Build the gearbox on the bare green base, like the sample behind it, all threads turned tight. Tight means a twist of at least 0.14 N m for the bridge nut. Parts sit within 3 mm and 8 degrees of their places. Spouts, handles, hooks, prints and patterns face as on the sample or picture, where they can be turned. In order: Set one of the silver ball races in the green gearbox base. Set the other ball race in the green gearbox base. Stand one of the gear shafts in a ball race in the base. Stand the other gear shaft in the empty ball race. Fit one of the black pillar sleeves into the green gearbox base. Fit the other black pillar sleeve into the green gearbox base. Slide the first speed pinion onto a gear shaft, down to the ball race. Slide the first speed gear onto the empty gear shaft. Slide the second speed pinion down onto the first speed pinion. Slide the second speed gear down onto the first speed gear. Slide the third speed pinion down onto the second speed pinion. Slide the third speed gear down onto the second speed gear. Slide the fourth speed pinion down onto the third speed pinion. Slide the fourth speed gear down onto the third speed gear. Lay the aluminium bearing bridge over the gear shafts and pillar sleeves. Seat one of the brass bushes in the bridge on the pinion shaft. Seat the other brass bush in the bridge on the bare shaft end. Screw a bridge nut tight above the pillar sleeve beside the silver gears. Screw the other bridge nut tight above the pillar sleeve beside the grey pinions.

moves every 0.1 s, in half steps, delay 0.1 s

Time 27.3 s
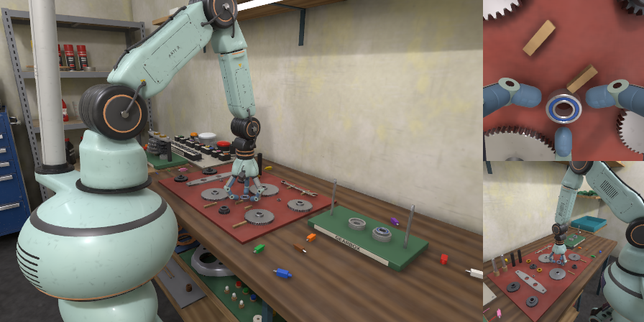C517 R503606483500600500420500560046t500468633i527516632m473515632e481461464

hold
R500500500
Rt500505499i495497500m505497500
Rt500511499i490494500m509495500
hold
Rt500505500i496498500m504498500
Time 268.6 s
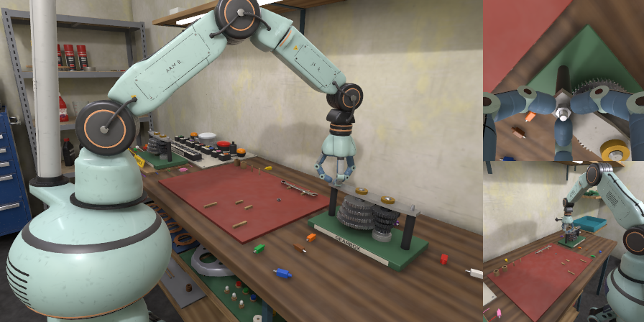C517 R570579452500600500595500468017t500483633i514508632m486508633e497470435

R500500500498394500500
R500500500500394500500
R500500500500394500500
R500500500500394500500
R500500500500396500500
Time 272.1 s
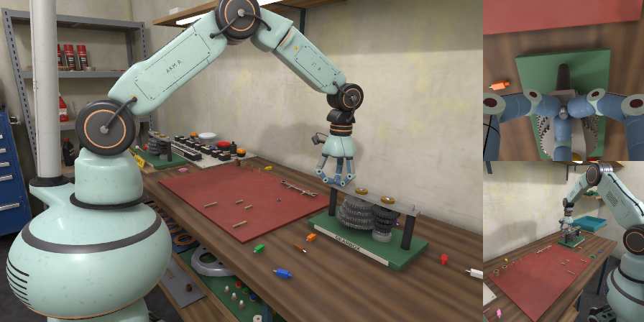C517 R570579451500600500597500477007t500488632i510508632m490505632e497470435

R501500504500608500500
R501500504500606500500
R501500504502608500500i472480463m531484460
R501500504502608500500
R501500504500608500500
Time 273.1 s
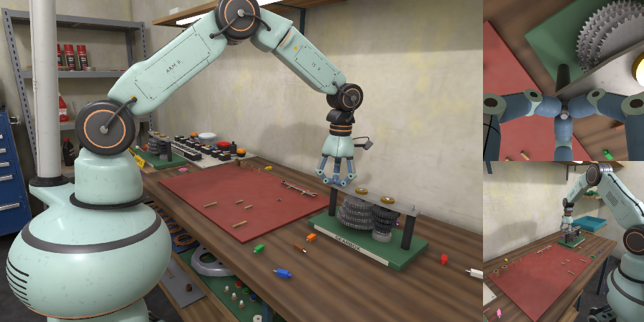C517 R569579451500600500456500410007t500489632i510508632m491505632e497470436

hold
Ri472479463
Rt500520482i476483473m526486471
R502498501t500507495i490492493m511494492
Rt500499500i501500500m499500500
Rt500497500i503502500m497502500
Rt500494500i505503500m496503500
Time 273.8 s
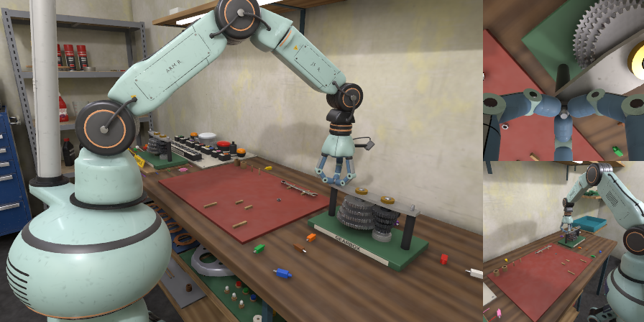C517 R570579452500600500455500411011t500487632i512509632m488507633e497470436

Rt500491500i508504500m493505499
Rt500494500i505502500m493504499
Ri503500500m496502500
hold
hold
hold
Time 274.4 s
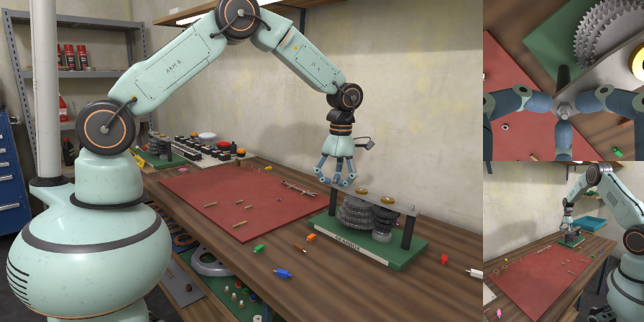C517 R570579452500600500456500410025t500480632i518510632m482510633e497470436

hold
R500496500
R500482500
R498466500
R495460503500492500500
R489464507500482500500
R486474511500472500500
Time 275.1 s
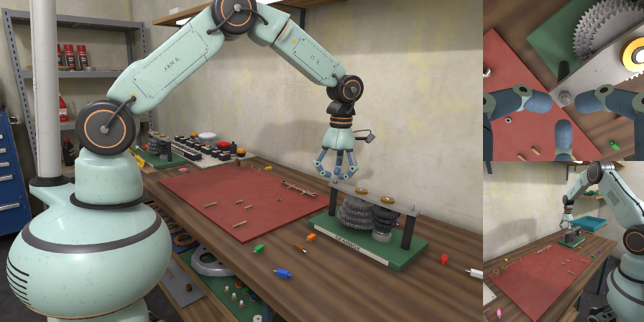C517 R569572452500600500459500409025t500480632i518510632m482510633e493466435

R486484511500466500500
R485490514500462500500
R483494514500462500500
R481496515500462500500
R481498515500462502500
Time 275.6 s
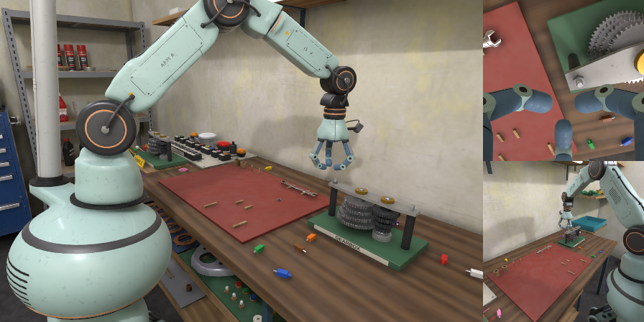C517 R565568456501600500492500400025t500480632i518510632m482510633e489463436

R481500517500464502500
R481500517500464500500
R479500517500462500500
R479502517500462500500
R479504517500462500500
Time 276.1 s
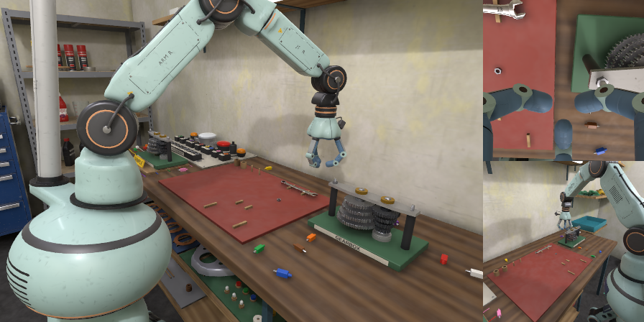C517 R559568461500600500531500405025t500480632i518510632m482510633e486461438

R479506515500462500500
R481506515500462500500
R481508515500462500500
R483510516500462500500
R483514514500462502500
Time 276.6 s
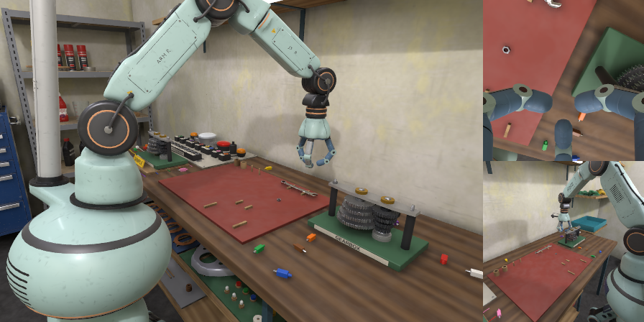C517 R553570465501600500563500422025t500480632i518510632m482510633e484459440

R483514514500464502500
R485514514500464500500
R484516512500462500500
R484518512500462500500
R486520511500462500500
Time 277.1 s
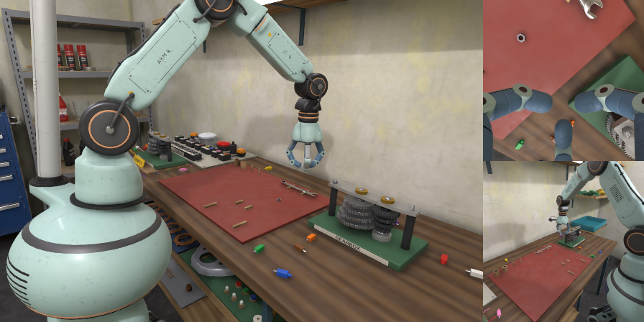C517 R549574469500600500586500450025t500480632i518510632m482510633e483460442

R486520511500464500500
R486520511500464500500
R486520511500462500500
R488520511500462500500
R488518511500462500500
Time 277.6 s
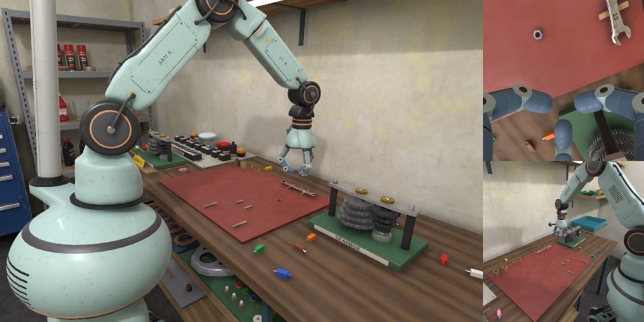C517 R545580472500600500599500483025t500480632i518510632m482510633e484461444

R486518511500462500500
R486520511500462500500
R486520510500462500500
R486520510500462500500
R486520511500464500500
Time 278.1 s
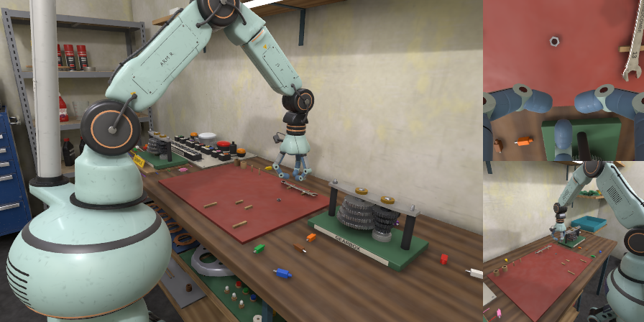C517 R542585474500600500599500516025t500480632i518510632m482510633e484462447

R488520511500462500500
R488518511500462500500
R486518511500462500500
R488520511500464500500
R488520509500464500500
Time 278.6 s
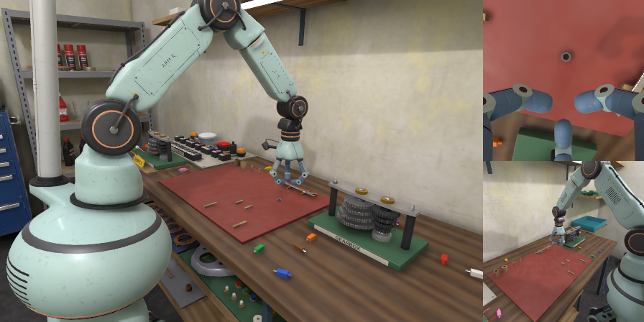C517 R538590477500600500587500550025t500480632i518510632m482510633e484464449

R490518509500462500500
R492516508500462500500
R492514508500462500500
R491514506500462500500
R491516506500462500500
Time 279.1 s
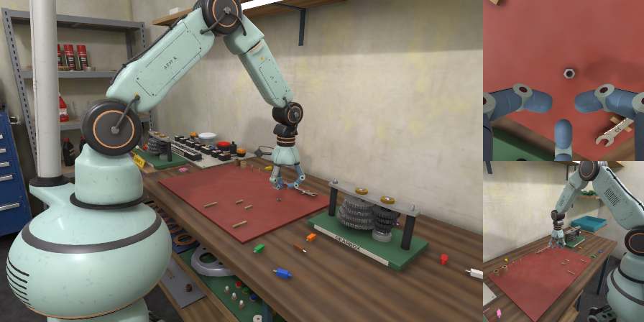C517 R535595480500600500563500577025t500480632i518510632m482510633e485466451

R493514506500464500500
R493514506500462500500
R493512504500462500500
R495510503500462500500
R497510503500462500500
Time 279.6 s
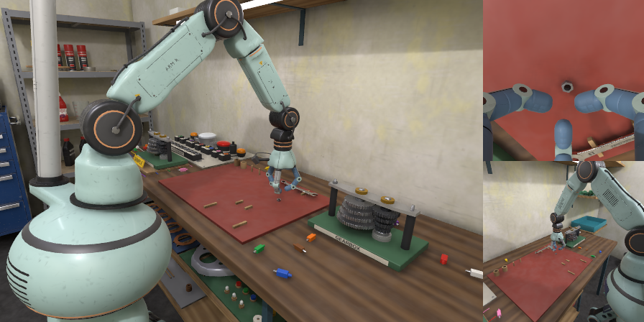C517 R533598481500600500532500595025t500480632i518510632m482510633e486468453

R499510502500462500500
R499510502500462500500
R499508502500464500500
R499508502500464500500
R498506500500462500500
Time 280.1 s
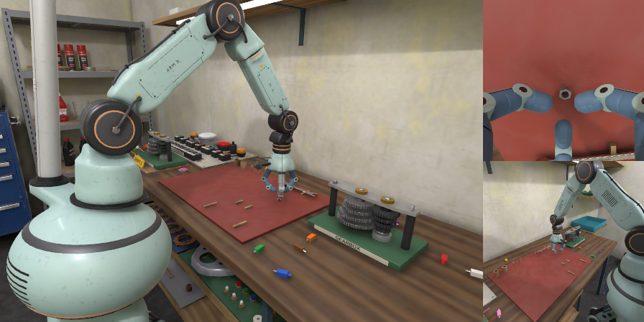C517 R533601482500600500493500600025t500480632i518510632m482510633e486469454

R498504500500466500500
R500502500500480500500
R500502500500492500500
R500500500
hold
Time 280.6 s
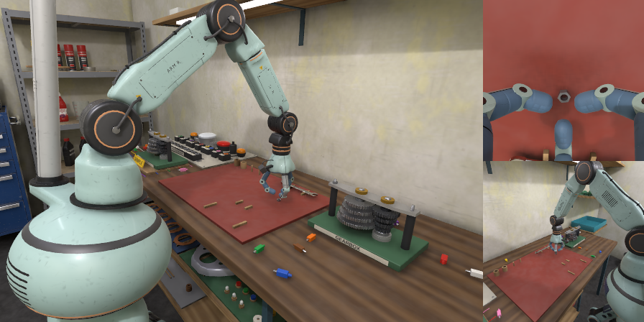C517 R533602482500600500476500597025t500480632i518510632m482510633e487470454

R500502500500498500500
R500514502500490500500
R500524502500480500500
R500528500500484500500
R500526500
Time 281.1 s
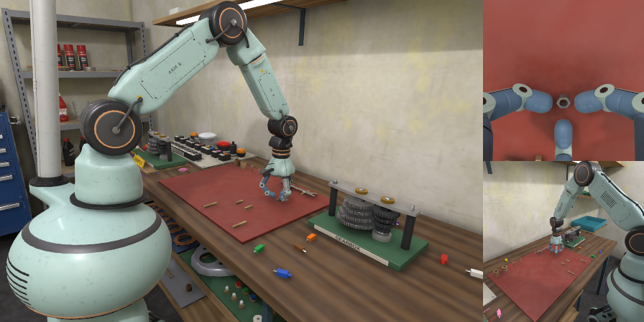C517 R533607482500600500466500594025t500480632i518510632m482510633e488472455

R500516500500498500500
hold
hold
Rt500505500i496498500m504498500
hold
hold
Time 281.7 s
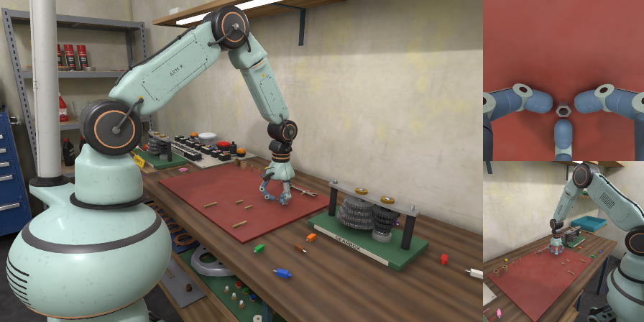C517 R533608482500600500465500594021t500482632i516510632m484509632e489474456

Rt500504500i496498500m504498500
Ri496498500m504498500
Rt500503501i496498501
Rt500504500i496498500m504498500
Rt500501500i501500500m500500501
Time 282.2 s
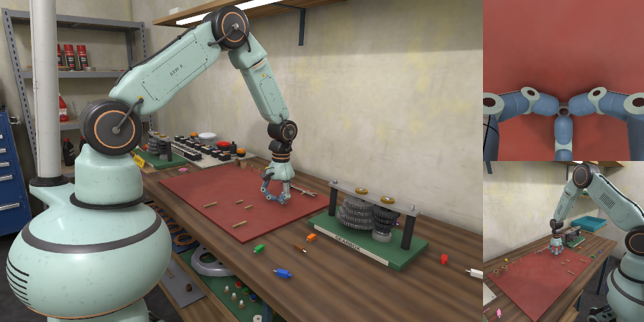C517 R533608482500600500465500594010t500488633i511507633m489507633e489474456

Rt500502498i496497497m504497497
Rt500505495i491495493m509495493
Rt500508494i488493490m512493490
Ri489494492m511494492
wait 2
R500492500
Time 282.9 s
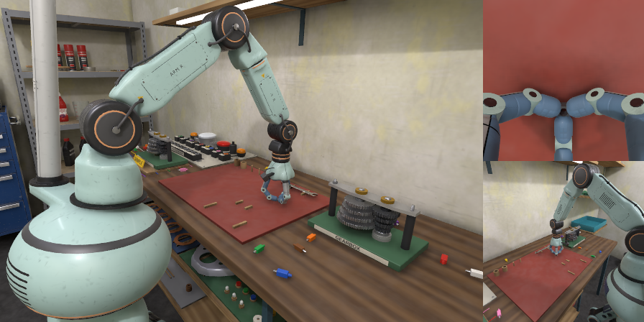C517 R533608482500600500465500594008t500488631i510506631m490506631e489474456

R500482500
R501474498500496500500
R506466492500492500500
R515452484500486500500
R523438476500480500500
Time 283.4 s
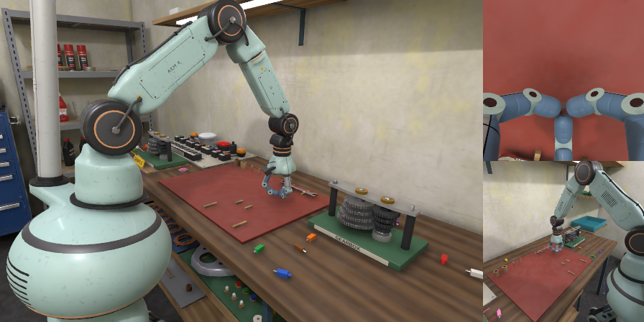C517 R535598479500600500457500591008t500488631i510506631m490506631e487469453

R533426466500478500500
R541420455498478500500
R548416450498478500500
R550416449500478500500
R553424446500480500500
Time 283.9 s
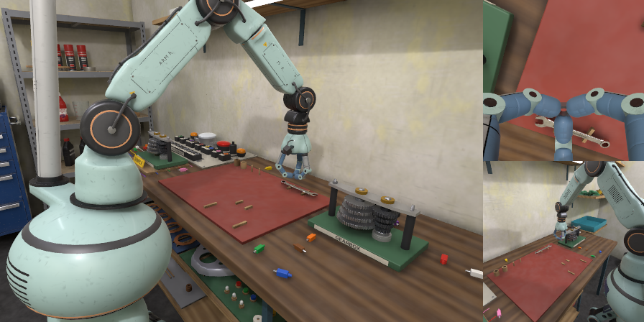C517 R546578468500600500441500581008t500488631i510506631m490506631e483460442

R558434441498480500500
R564456431498478500500
R571478426500478500500
R576492422500478500500
R578498420498478499500
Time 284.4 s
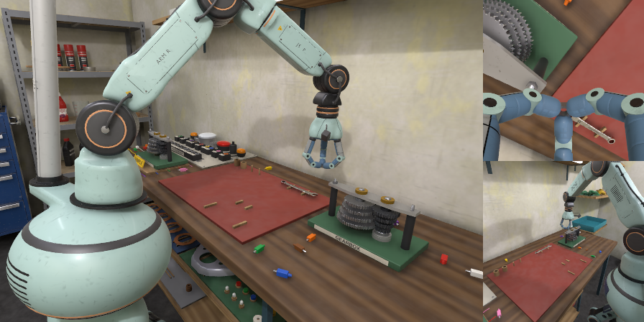C517 R564567450499600500426499567008t500488631i510506631m490506631e490462433

R578500420498478499500
R576500422500480498500
R578500420500480498500
R576500420500478500500
R576500420500478500500
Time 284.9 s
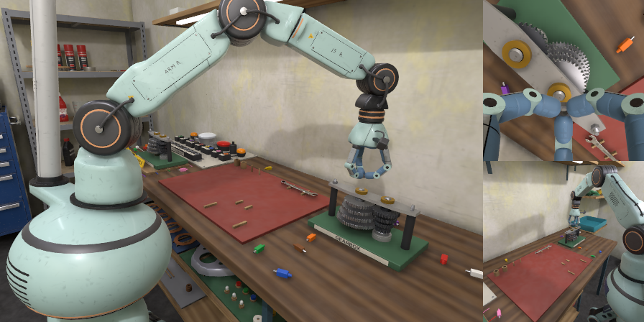C517 R585567428499600500414499550008t500488631i510506631m490506631e503475423

R573502425500478498500
R564502433500478498500
R557504444500480498500
R540508460500480498500
R527512475500480498500
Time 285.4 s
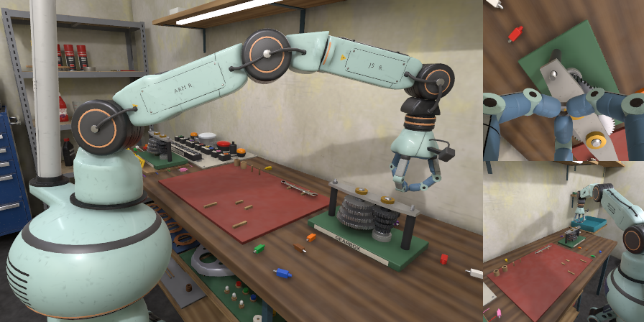C517 R602568411499600500405499532008t500488631i510506631m490506631e515496413

R514506489500488498500
hold
hold
R500500500
R500502500
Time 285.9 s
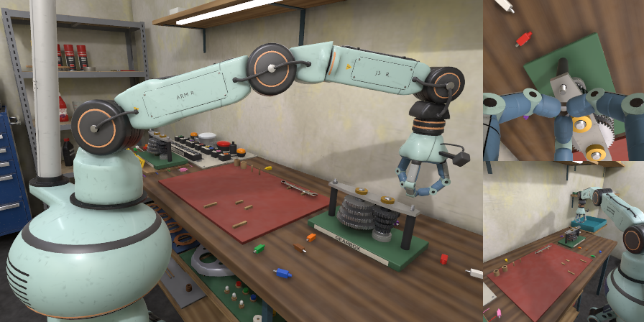C517 R603569409500600500404500526008t500488631i510506631m490506631e516499412

R502516500
R502528501
R500530502
R500524500
R500518500
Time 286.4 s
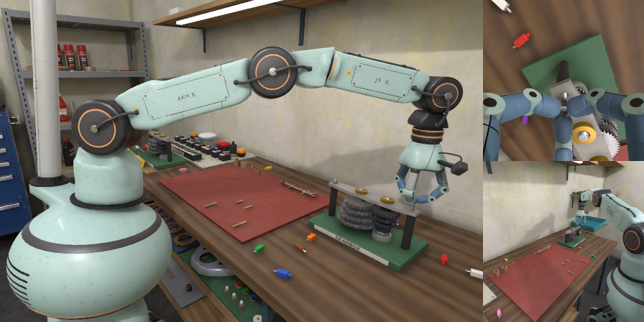C517 R604576409500600500404500526008t500488631i510506631m490506631e517501412

R500514500
R500508500
hold
hold
R500502500t500506496
R500506500500502500500t500505497i491495494m509495493
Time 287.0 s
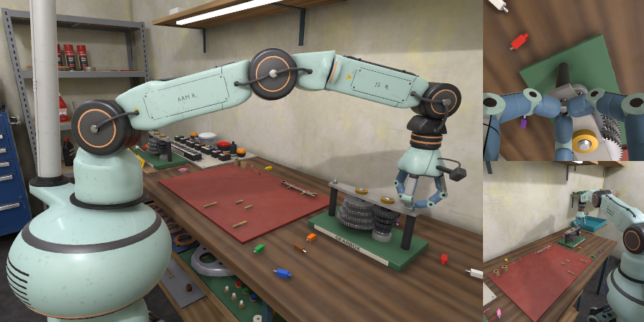C517 R604577409500600500404500527008t500488631i510506631m490506631e517501412

R500506500500504500500t500504497i492496494m508496494
R500506500500512500500t500504498i493496495m508496495
R500504500500546500500m507497495
R500502500500584500500
R500502500500602500500t500504498i493497496m506497496
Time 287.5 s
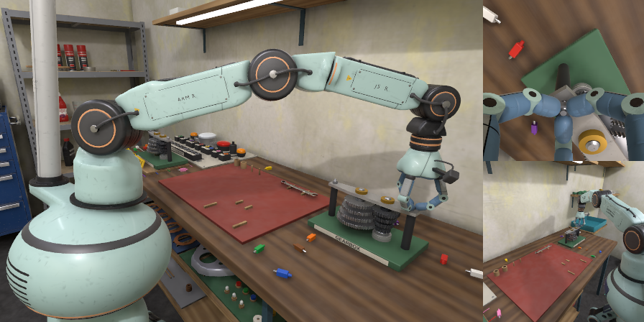C517 R604578409500600500418500558008t500488632i511506631m490506631e517502412

R500502500500604500500
R500502500500604500500t500503498i494497496
R500502500500602500500
R500502500502602500500
R500502500502602500500
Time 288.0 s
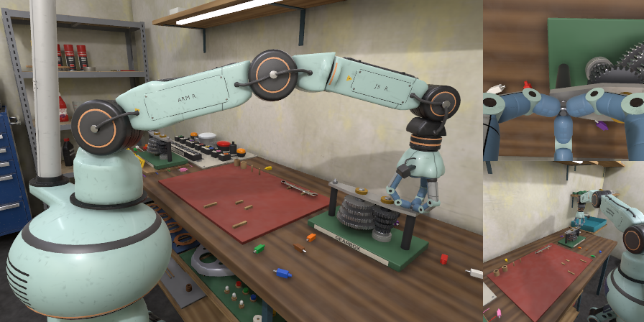C517 R604578409500600500502500600008t500488632i511506631m490506631e517502412

R500502500500604502500
R500502500500604502500
R500502500500602500500
R500502500500604500500
R500502500500604500500
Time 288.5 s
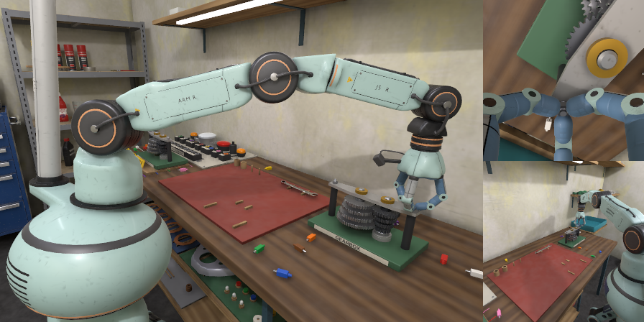C517 R604578409499600500589501545008t500488632i510506631m490506631e518503412

R500502500500602498500
R500502500500604498500
R500502500502604500500
R500502500502602500500
R500502500500602500500
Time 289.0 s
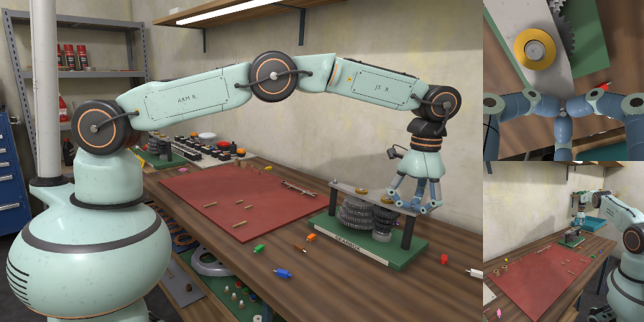C517 R604578409500600500588500452008t500488631i511506631m490506631e517502412

R500500502500604500500
R500500502500604500500
R500500500502602500500
R500502500501604498500
R500502500500604500500
